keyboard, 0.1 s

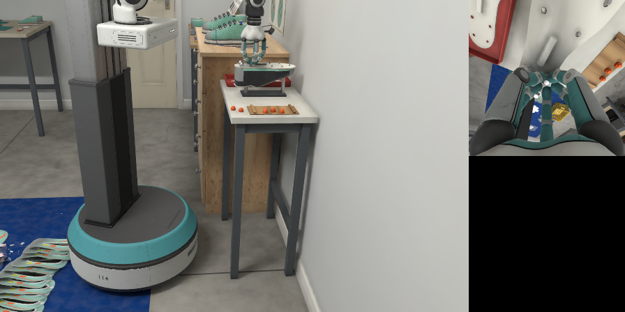R 89 401 1795, 0 100 0, -34 0 -94, 16, tips 0 -16 146, 14 -4 145, 9 13 146, -9 13 146, -16 -6 146. Camera 1379, 1 43 90, 100 -3 0

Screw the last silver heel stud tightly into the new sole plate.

> r1 w1 q11 z4
